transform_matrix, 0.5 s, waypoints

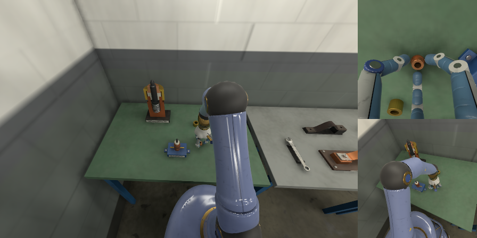R 488 42 21, -1 0 -100, 0 100 0, 31, tips 0 -23 147, 20 12 147, -21 12 147. Base. Camera 20 154 724, 68 3 -73, 4 -100 0
matrix: -1.000 -0.003 -0.006 0.488 -0.003 1.000 -0.002 0.042 0.006 -0.002 -1.000 0.021; gripper: 0.031; thumb: 0.000 -0.023 0.147; index: 0.020 0.012 0.147; middle: -0.021 0.012 0.147
base: 0.000 0.000 0.000

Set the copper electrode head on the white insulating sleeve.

matrix: -1.000 -0.003 -0.004 0.487 -0.003 1.000 -0.001 0.042 0.004 -0.001 -1.000 0.019; gripper: 0.004; thumb: 0.000 -0.013 0.147; index: 0.011 0.006 0.147; middle: -0.012 0.008 0.147
